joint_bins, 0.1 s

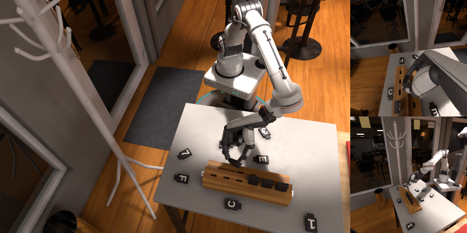R joints -43 28 75 -71 93 132, 679 329 1017, 61 16 -77, -1 -98 -21, 15, tips 21 42 176, 21 92 177, 9 64 89, -14 61 79, -31 59 72. Torso joints 408. Base. Camera 1116 496 1900, -44 -42 -79, -56 82 -13

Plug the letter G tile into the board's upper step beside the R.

126 127 137 119 112 138 2 128 128 128 128 128 128 128 128 128 128 128 128 128 128 128 128 128 128 128
